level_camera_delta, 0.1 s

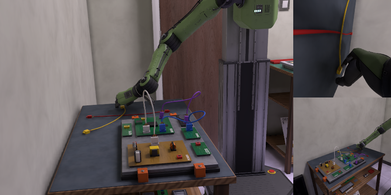R -148 474 1568, -25 55 79, -94 7 -34, 23, tips 16 20 125, 15 73 126, 7 44 74, -10 40 66. Base. Camera 1271, -1 27 96, 100 5 0

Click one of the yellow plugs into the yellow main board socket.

R503489489501500501499t500500500i500500500m500499500r500500500
